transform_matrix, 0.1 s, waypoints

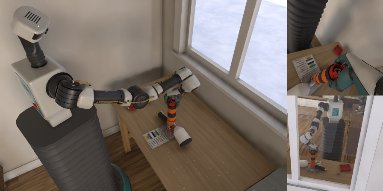R 549 -293 259, 1 0 -100, -21 98 0, 50, tips 16 15 124, 22 79 125, 4 80 126, -12 71 122, -28 73 109. Base. Camera -225 -913 1213, 49 56 -66, 72 -69 -5
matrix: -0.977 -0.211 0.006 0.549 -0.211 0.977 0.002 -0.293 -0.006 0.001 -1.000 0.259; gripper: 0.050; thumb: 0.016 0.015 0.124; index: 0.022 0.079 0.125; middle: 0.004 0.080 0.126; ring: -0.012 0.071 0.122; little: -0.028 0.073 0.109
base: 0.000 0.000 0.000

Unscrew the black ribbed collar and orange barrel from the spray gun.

matrix: -0.992 -0.125 -0.001 0.551 -0.125 0.992 -0.004 -0.292 0.002 -0.004 -1.000 0.260; gripper: 0.053; thumb: 0.016 0.013 0.124; index: 0.022 0.082 0.125; middle: 0.004 0.083 0.126; ring: -0.012 0.075 0.122; little: -0.027 0.076 0.109
